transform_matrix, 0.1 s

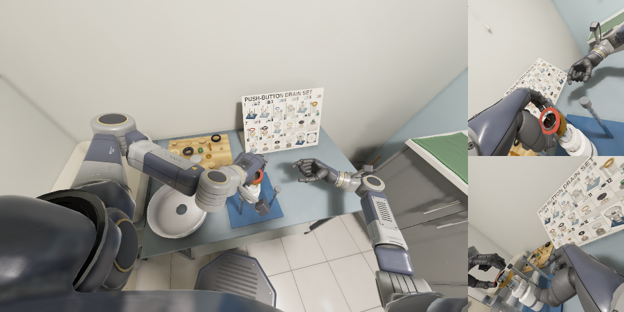R 477 -150 150, -42 90 -14, 91 42 0, 29, tips 15 16 124, 15 77 125, 6 44 75, -10 40 66, -22 39 59. L 397 12 208, 31 -13 -94, -87 36 -34, 50, tips 15 -13 124, 24 -78 125, 6 -78 125, -10 -42 59, -21 -41 54. Base. Head 13 52. Camera 107 17 664, 60 14 -79, 23 -97 0
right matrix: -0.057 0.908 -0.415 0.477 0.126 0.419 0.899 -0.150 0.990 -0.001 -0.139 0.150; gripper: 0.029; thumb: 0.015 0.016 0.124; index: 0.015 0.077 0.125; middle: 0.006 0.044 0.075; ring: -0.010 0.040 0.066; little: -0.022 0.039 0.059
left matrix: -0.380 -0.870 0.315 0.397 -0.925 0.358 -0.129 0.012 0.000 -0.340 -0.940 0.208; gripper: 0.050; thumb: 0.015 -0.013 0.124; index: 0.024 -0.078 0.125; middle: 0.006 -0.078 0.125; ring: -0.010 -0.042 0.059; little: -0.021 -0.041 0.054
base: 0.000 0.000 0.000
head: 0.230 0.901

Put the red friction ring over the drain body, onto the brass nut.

right matrix: -0.057 0.908 -0.415 0.477 0.127 0.419 0.899 -0.150 0.990 -0.001 -0.139 0.150; index: 0.015 0.078 0.125; ring: -0.010 0.041 0.065; little: -0.021 0.039 0.059
left matrix: -0.380 -0.872 0.309 0.401 -0.925 0.359 -0.126 0.010 -0.001 -0.333 -0.943 0.209; gripper: 0.035; thumb: 0.016 -0.020 0.124; index: 0.023 -0.075 0.125; middle: 0.006 -0.075 0.124; ring: -0.010 -0.041 0.060
